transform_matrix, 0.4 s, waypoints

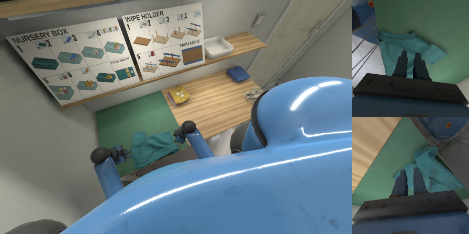R 328 -143 84, 16 21 -96, -81 59 0, 18. L 354 181 103, 13 -24 -96, 99 0 13, 18. Base. Camera 91 -27 856, 45 -20 -87, -41 -91 0
right matrix: -0.569 -0.807 0.158 0.328 -0.779 0.590 0.212 -0.143 -0.264 -0.003 -0.964 0.084; gripper: 0.018
left matrix: 0.035 0.991 0.130 0.354 0.971 -0.002 -0.240 0.181 -0.238 0.134 -0.962 0.103; gripper: 0.018
base: 0.000 0.000 0.000

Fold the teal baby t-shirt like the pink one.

right matrix: -0.319 -0.942 0.104 0.357 -0.890 0.335 0.308 -0.143 -0.325 0.006 -0.946 0.084; gripper: 0.029
left matrix: 0.028 0.994 0.103 0.412 0.969 -0.002 -0.246 0.167 -0.244 0.107 -0.964 0.104; gripper: 0.030
